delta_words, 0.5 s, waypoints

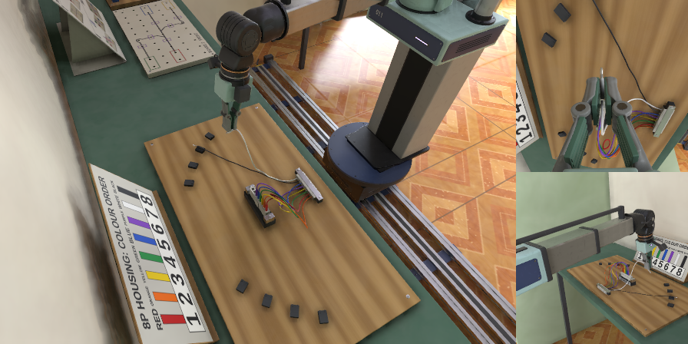R -64 592 624, -13 98 -13, 80 18 58, 5. Camera 747, 1 78 62, 100 -1 0

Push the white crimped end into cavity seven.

R right 46 down 38 near 113 tipnear 26 cw 4 tipright 27 close 5
